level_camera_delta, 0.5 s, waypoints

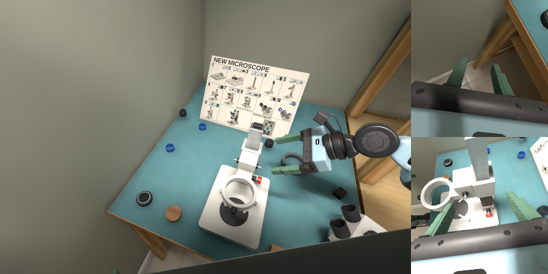R 206 428 331, -73 62 28, 33 -4 94, 99. L -268 639 65, -32 71 62, 85 -8 52, 46. Base. Head -8 47. Camera 647, 0 73 68, 100 0 0

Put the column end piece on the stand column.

R662586498513454453500 L500500500 E499500
